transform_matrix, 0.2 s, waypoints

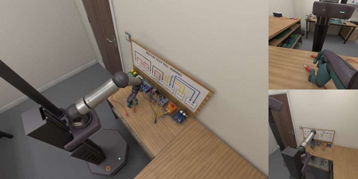R 452 -56 875, -10 -49 -87, -98 20 1, 9, tips 17 30 107, 17 65 108, 7 44 74, -10 40 66, -21 39 60. Base. Camera 174 -523 1862, 33 50 -80, 78 -62 -7
matrix: -0.169 -0.980 -0.104 0.452 -0.849 0.198 -0.489 -0.056 0.500 0.006 -0.866 0.875; gripper: 0.009; thumb: 0.017 0.030 0.107; index: 0.017 0.065 0.108; middle: 0.007 0.044 0.074; ring: -0.010 0.040 0.066; little: -0.021 0.039 0.060
base: 0.000 0.000 0.000

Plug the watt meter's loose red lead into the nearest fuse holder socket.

matrix: -0.242 -0.960 -0.138 0.446 -0.835 0.278 -0.474 -0.071 0.494 0.001 -0.870 0.839
